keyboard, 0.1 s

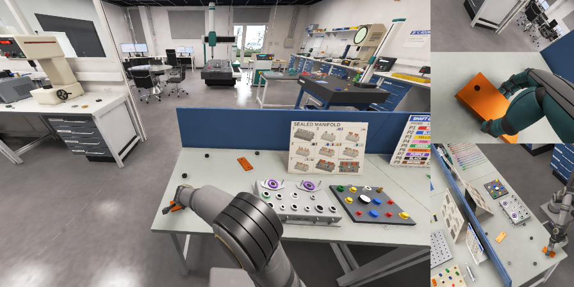R -156 626 390, 0 100 0, -37 0 93, 46, tips 13 8 105, 19 67 105, 5 67 105. Base. Camera 638, 0 59 81, 100 0 0

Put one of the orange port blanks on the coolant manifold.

> d1 r5 x15
